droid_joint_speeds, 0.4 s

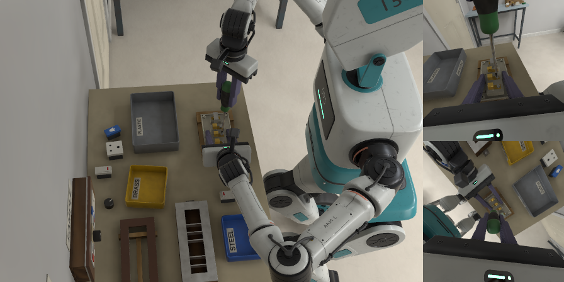R joints 130 20 -101 95 -53 90 21, 390 -48 195, 1 0 -100, 77 -64 0, 29. L joints 87 45 -104 118 -75 20 -28, 402 -48 29, 9 -85 -51, -99 -11 0, 50. Torso joints 205. Base. Camera 510 872 1243, -6 -59 -80, -100 2 5

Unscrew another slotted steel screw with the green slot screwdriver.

[-0.29, 0.04, 0.35, 0.00, -0.24, 0.23, -2.10, 1.00, 0.00, 0.00, 0.00, 0.00, 0.00, 0.00, 0.00, 0.61, 0.001, 0.000, 0.000, 0.000]
